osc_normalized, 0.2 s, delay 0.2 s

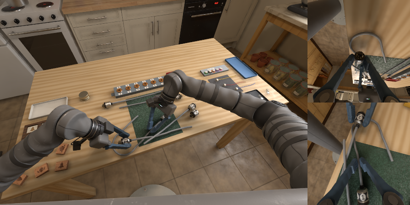R 399 -7 23, -37 40 -84, 74 68 0, 6. L 329 103 62, 11 -50 -86, 98 21 1, 29. Camera 95 -4 619, 61 -3 -79, -4 -100 0

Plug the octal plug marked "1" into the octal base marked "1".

[0.053, 0.182, 0.019, 0.000, 0.000, 0.000, 1.00, 0.000, 0.000, 0.000, 0.000, 0.000, 0.000, 0.68]
